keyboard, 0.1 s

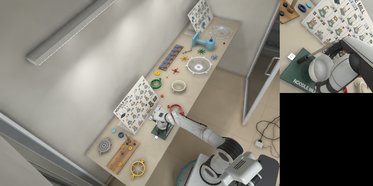R -44 1438 744, 12 98 17, -82 0 57, 96, tips 22 7 177, 34 123 178, 9 125 178, -15 61 80, -31 59 72. Base. Camera 1527, -13 80 59, 99 16 0

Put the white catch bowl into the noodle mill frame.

> f7 x15
